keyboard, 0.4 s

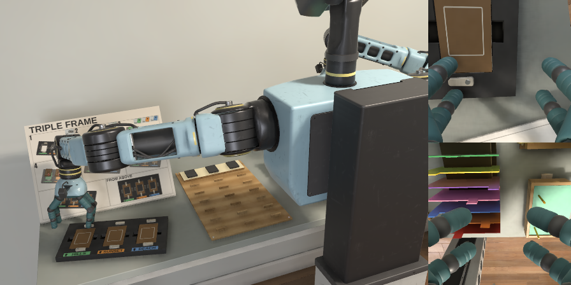R 344 486 1248, -1 100 0, 95 0 32, 45, tips 19 -30 115, 19 30 115, -19 30 115, -19 -30 115. L -442 691 988, -7 97 -22, -100 -8 -4, 78, tips 19 47 131, 19 -47 131, -19 -47 131, -19 47 131. Base. Camera 726, -2 42 91, 100 5 0

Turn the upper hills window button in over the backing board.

L> d1 s20 x1
